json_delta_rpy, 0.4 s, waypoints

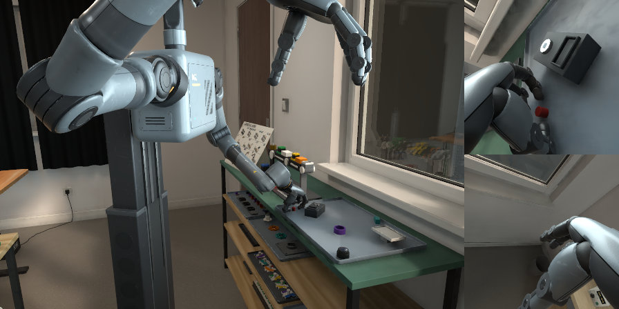R 456 -441 523, 0 0 -100, 98 -18 0, 96, tips 17 -13 122, 29 106 123, 6 107 125, -18 107 121. L 373 350 5, -16 22 -96, -64 -76 -6, 20, tips 17 -21 107, 26 -70 108, 6 -44 71, -13 -41 63. Base. Camera 465 -928 515, -25 94 -21, 97 26 -2

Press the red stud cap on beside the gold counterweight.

{"right": {"position": {"x": 0.1, "y": 0.1, "z": 0.0}, "thumb": {"thumb_x": -0.1, "thumb_y": 0.1, "thumb_z": 0.0}}, "left": {"position": {"x": 0.3, "y": -0.1, "z": 2.4}, "grip": 0.09, "thumb": {"thumb_x": 1.2, "thumb_y": -9.8, "thumb_z": -1.9}, "index": {"index_x": -1.1, "index_y": 9.5, "index_z": -3.5}, "middle": {"middle_x": 0.0, "middle_y": 0.3, "middle_z": -0.2}, "ring": {"ring_x": 0.1, "ring_y": 0.0, "ring_z": -0.4}}}
